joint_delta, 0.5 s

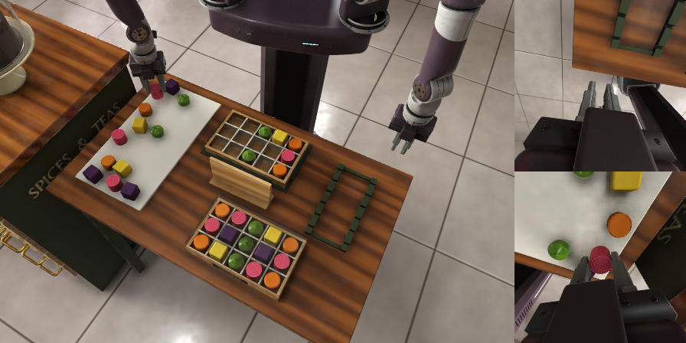R joints 52 37 35 119 -1 -10 -72, 211 -381 70, 0 0 -100, 35 -94 0, 37. L joints 36 14 57 99 1 10 -51, 292 353 113, 1 0 -100, -26 -97 0, 16. Torso joints 779. Base. Camera 952 122 939, -51 -12 -85, -24 97 0

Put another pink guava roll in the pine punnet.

R312426511574500490656497 L500500500500501500498500 B500500500
